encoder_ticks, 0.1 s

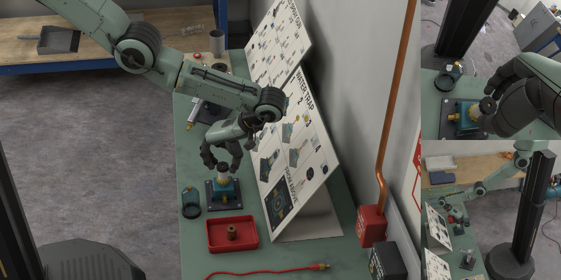R joints 24 42 31 10 -109 -164, 537 -182 119, 0 1 -100, -77 64 0, 38, tips 19 27 148, 31 85 149, 8 85 150, -14 48 80. Torso joints 825. Camera 261 -1350 1226, 16 75 -65, 97 -23 -3
2317,2525,2402,2167,810,183,38,19,27,148,31,85,149,8,85,150,-14,48,80,825

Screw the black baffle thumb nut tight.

2316,2526,2401,2166,811,186,37,19,29,148,31,85,149,9,83,150,-14,48,80,825
